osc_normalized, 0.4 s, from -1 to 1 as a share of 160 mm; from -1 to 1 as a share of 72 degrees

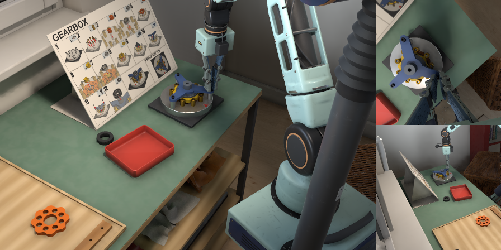R 530 -162 89, 0 0 -100, -18 -98 0, 9. Base. Camera -346 660 903, 59 -50 -63, -62 -78 4

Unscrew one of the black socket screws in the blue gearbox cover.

[0.001, -0.002, 0.001, 0.001, 0.002, 0.682, 1.00, 0.000, 0.000, 0.000]
